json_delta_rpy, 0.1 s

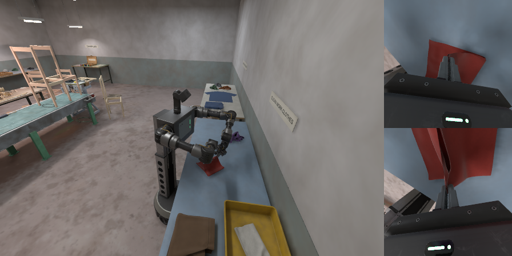R 326 29 110, -29 14 -95, 85 -43 -32, 5. L 408 195 110, -28 15 -95, 85 -42 -32, 3. Base. Camera 768 -1068 1180, -41 76 -50, 88 48 2

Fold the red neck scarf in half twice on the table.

{"right": {"position": {"x": -7.1, "y": 3.2, "z": -8.0}, "rotation": {"roll": 0.4, "pitch": 0.7, "yaw": 0.0}, "grip": 0.06}, "left": {"position": {"x": -6.8, "y": 3.0, "z": -8.0}, "rotation": {"roll": 0.5, "pitch": 0.8, "yaw": 0.0}, "grip": 0.00}}
